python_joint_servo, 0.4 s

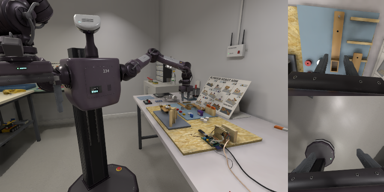R joints -12 139 27 106 -80 48 128, 425 -323 298, 0 0 -100, 0 -100 0, 110. L joints 22 116 -58 76 -63 31 36, 216 721 88, 0 0 -100, 50 87 0, 41. Torso joints 590. Base. Camera 847 -339 410, -72 66 -23, 68 73 -3
right.servo_j([-0.213, 2.430, 0.464, 1.850, -1.404, 0.832, 2.229])
right.gripper.move(0.110)
left.servo_j([0.386, 2.027, -1.017, 1.321, -1.092, 0.547, 0.626])
left.gripper.move(0.041)
torso.move(0.590)
base.move(0.000, 0.000, 0.000)

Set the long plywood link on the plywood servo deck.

left.servo_j([0.408, 1.946, -1.101, 1.305, -1.002, 0.496, 0.658])
